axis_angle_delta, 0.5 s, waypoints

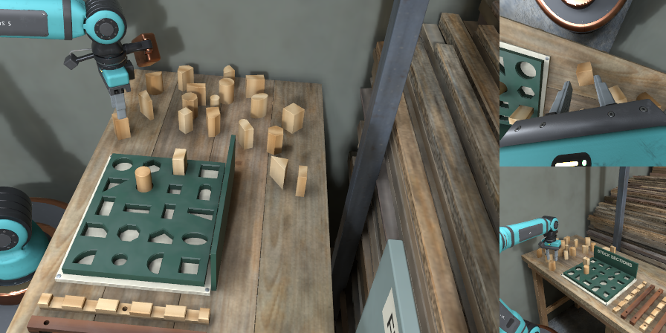R 379 112 88, 0 0 -100, -47 88 0, 42. Camera 695 -862 791, 0 75 -67, 100 3 4

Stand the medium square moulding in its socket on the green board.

position: -0.2 0.5 -3.9; rotation: 0.27 0.04 -0.96 1.1
